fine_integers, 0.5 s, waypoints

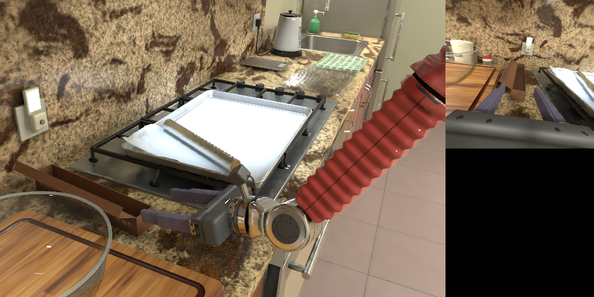R 512 457 78, 84 48 -26, 50 -87 0, 78. Camera -106 695 530, 77 -46 -44, -49 -87 5
51199,45676,7782,-21947,-5881,-16885,7787

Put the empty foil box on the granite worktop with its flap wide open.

done
